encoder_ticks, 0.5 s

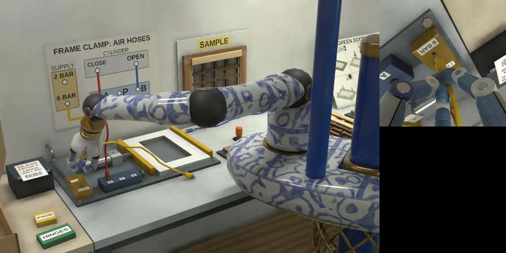R joints -78 83 -80 82 75 54 2, 597 309 906, 44 -12 -89, 90 0 44, 0, tips 0 -4 146, 10 1 148, -7 4 148. Torso joints 583. Base. Camera -359 1292 1587, 47 -80 -38, -87 -50 -2
1161,2995,1141,2985,2899,2666,2066,0,0,-4,146,10,1,148,-7,4,148,583,0,0,2048

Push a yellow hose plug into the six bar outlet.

1174,2999,1152,2974,2900,2667,2065,0,0,-1,144,0,0,144,1,0,144,583,0,0,2048
